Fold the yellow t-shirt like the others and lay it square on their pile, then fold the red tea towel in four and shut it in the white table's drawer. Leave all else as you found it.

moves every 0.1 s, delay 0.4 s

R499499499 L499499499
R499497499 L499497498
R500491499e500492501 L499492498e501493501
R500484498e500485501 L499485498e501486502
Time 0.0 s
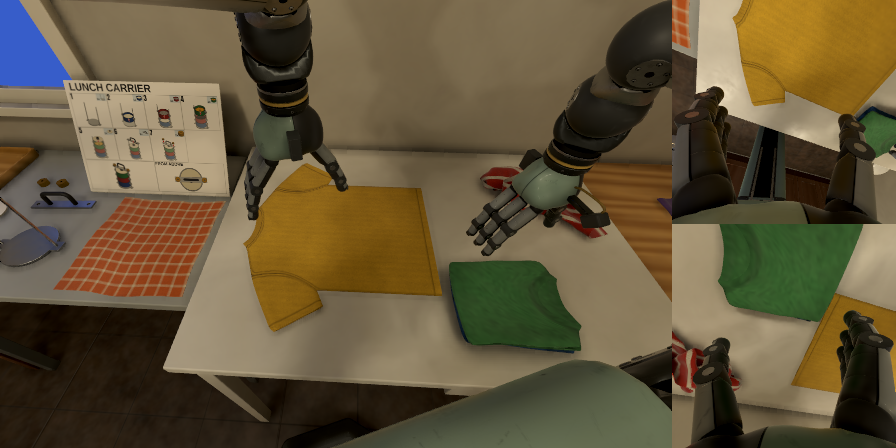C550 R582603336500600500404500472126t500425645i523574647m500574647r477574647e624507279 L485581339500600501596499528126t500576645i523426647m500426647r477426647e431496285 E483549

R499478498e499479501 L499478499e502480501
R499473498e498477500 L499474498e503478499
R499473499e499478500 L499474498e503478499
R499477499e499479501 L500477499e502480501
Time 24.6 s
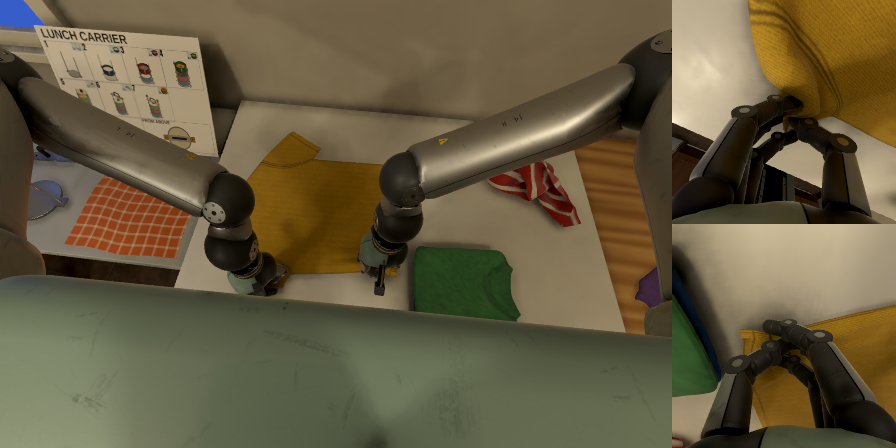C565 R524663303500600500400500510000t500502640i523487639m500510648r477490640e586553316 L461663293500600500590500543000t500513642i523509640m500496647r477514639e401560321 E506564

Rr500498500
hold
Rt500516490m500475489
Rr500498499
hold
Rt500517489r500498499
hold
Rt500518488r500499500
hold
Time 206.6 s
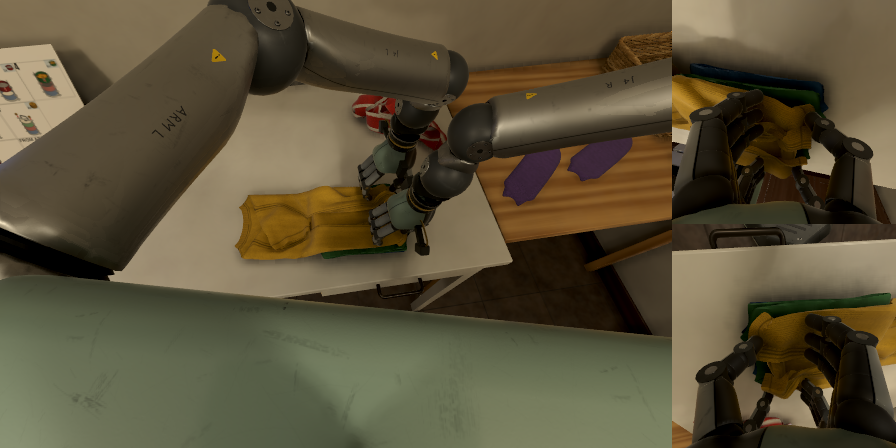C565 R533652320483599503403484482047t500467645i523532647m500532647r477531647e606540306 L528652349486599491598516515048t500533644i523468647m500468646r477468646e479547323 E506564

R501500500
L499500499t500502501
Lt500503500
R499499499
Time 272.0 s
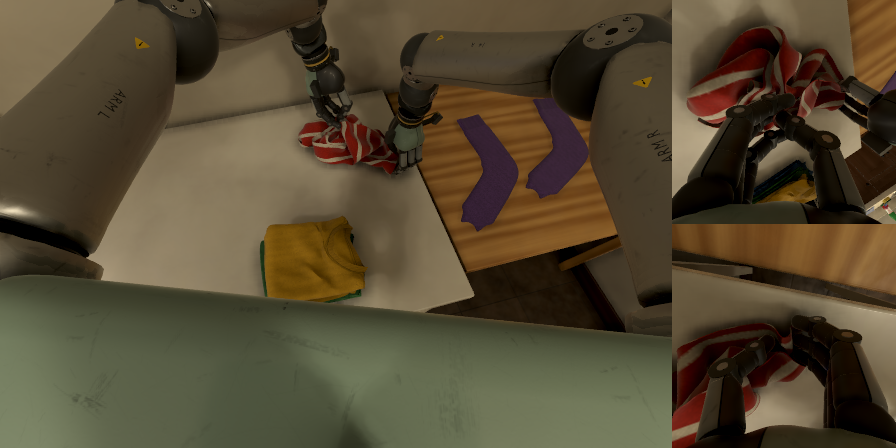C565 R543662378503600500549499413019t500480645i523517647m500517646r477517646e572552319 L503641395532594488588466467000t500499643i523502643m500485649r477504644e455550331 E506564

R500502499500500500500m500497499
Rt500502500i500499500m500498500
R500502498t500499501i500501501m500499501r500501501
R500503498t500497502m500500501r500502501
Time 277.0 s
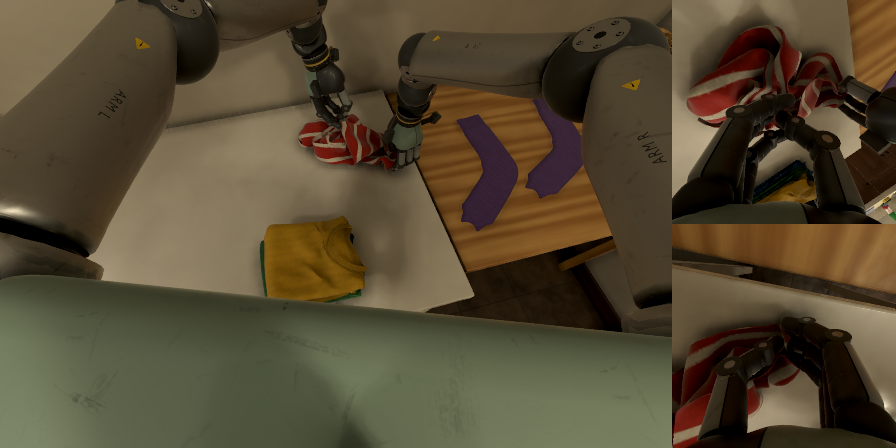C565 R542663378503600500550498413000t500492642i523505644m500510645r477507645e570553320 L503641395532594488588466467000t500499643i523502643m500485649r477504644e455550331 E506564

Rm500494499r500498500
hold
R501502497i500499500 L499498498500499500500
R501499497t500508496r500498499 L498497498500498501500
R501494498500501500500 L498495498501495502500
R501488498500502501500t500509496m500493498r500498499 L498492497501493503500
R500481498501503501500 L495488496501491504500
R500477498501504501500 L494486496501489504500
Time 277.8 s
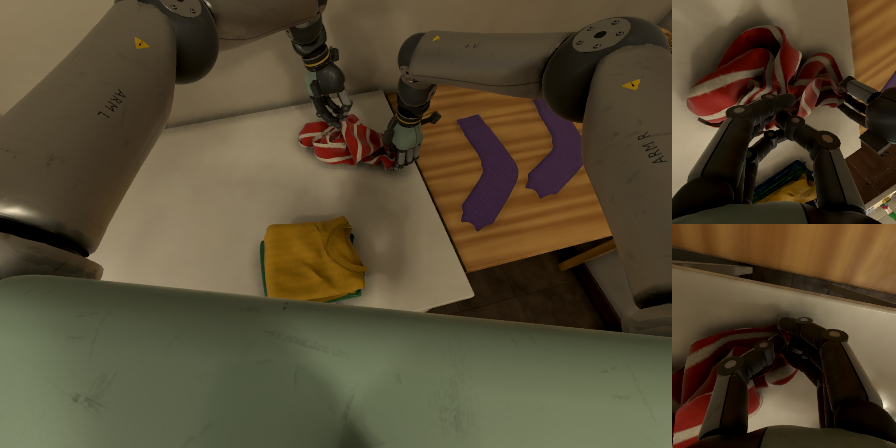C565 R542662378503600500550498413000t500492643i523503644m500510645r477505645e570553320 L503641395532594488588466467000t500499643i523502643m500485649r477504644e454550331 E506564

R500473499500504501500i500499500 L493483497501488504500
R500472499500504501500 L493483497500487505500
R500472499500504501500 L492482496500487506500
R501472499500504501500r500498500 L492482495501486505500
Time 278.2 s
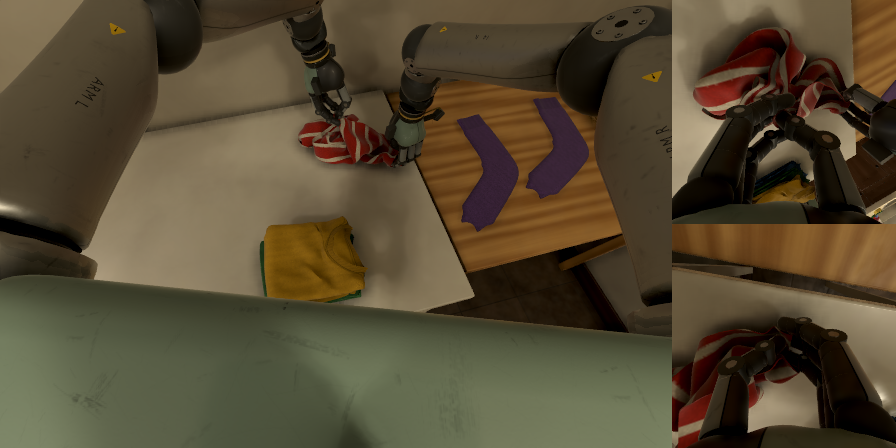C565 R542658378502600500547499412000t500493642i523502644m500511646r477504644e573550319 L502638394529595492592470476000t500499643i523502643m500485649r477504644e450546331 E506564

R500470499503504501500 L491480495502485504500
R500469498506505500500 L490479494504483502500
R500468498507506500500m500491497 L490478493505482501500
R499468499507506500500 L489476494505483501500
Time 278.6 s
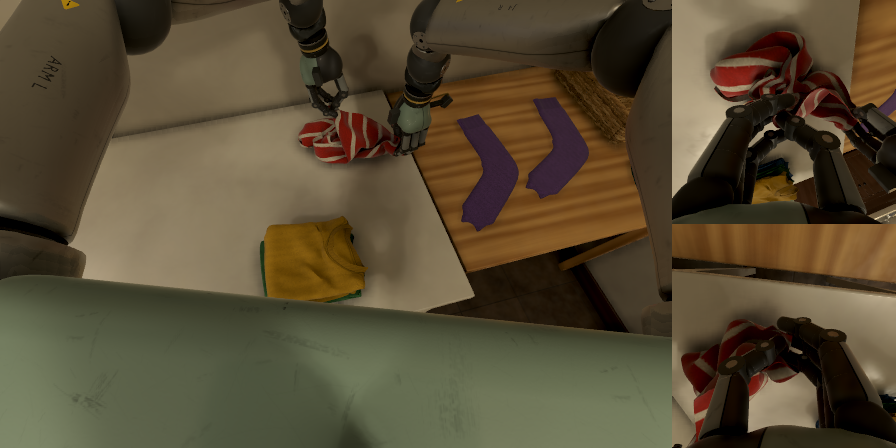C565 R542647378501600500542500409000t500493642i523502644m500511646r477504644e577543318 L499630394523597498597477494000t500499643i523502643m500485649r477504644e444541331 E506564

R500468500507506500500 L488476494505483502500
R501467501507506500500 L488475494505482502500
R501467501507506500500 L488474493505482502500e488485495
R500467500507506500500 L487474493505482502500e492480494
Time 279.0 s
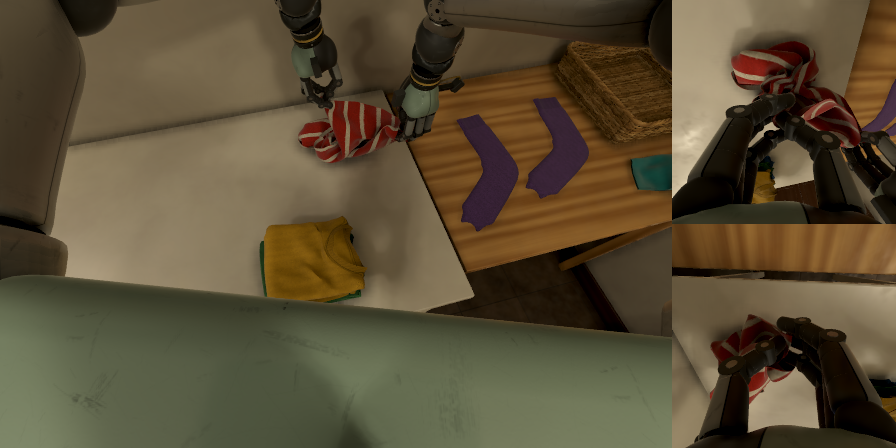C565 R542634378500600508535507406000t500493642i523502644m500511646r477503645e584535315 L494621393519598509596480518000t500499643i523502643m500485649r477504644e433535330 E506564

R500467500508506501500 L487474493505482501500e495476493
R500468500508506501500 L488474494505482501500e499473492
R501468500508506500500 L488473495505483500500e497473490
R501469500508505500500 L489475495505485497500e490481490
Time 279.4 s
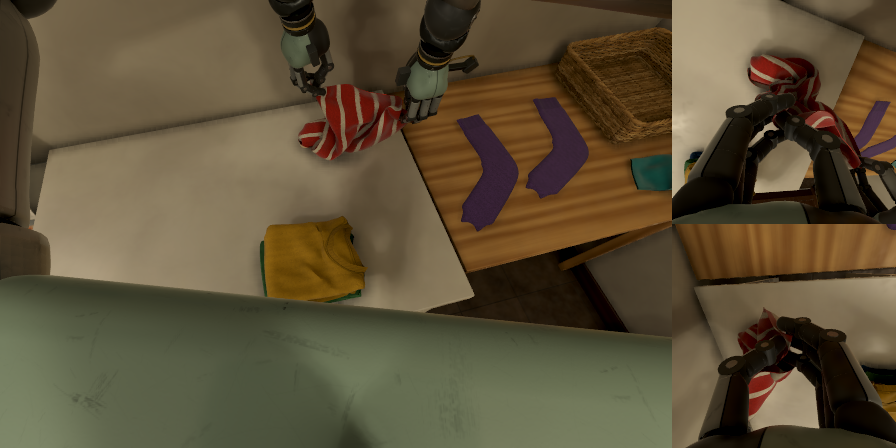C565 R543620379502598519526518405000t500493642i523502644m500511646r477503645e590528312 L489611391513597521589480541000t500499643i523502643m500485649r477504644e424529328 E506564

R501470500508505501500 L488475496506487495500
R500470500508504502500e506486491 L488475496507489494500
R500469499508504502500 L488474497507489493500
R500470499508504501500 L488474497507489492500
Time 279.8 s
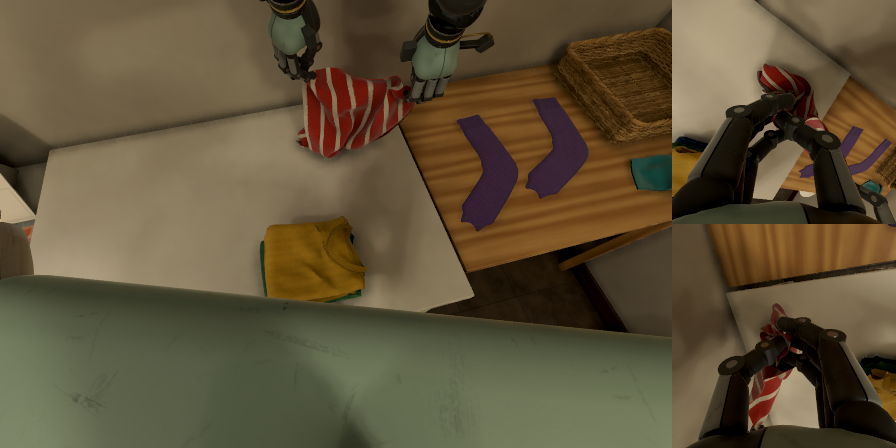C565 R543606380503595531517530406000t500493642i523502644m500511646r477503645e594521309 L484600389505595531575476562000t500499643i523502643m500485649r477504644e421518324 E506564

R501470499508504501500 L488474498507489492500
R501471500508504502500 L488475499507489493500
R501471500509504502500 L489474500507489493500
R502471499509504501500 L489474500508489492500
